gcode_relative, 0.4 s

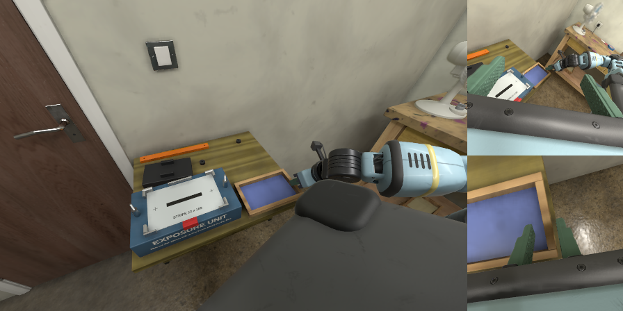R 331 -489 51, 50 -16 -85, -32 -95 -1, 32. L 414 51 485, 13 -95 -29, -96 -20 21, 110. Base. Head -40 42. Camera 172 -54 532, 57 -48 -67, -64 -76 0

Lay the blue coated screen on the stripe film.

T1 G91 G1 X7.8 Y-5.0 Z-28.9 A-0.4 B0.3 C0.0 S32.0
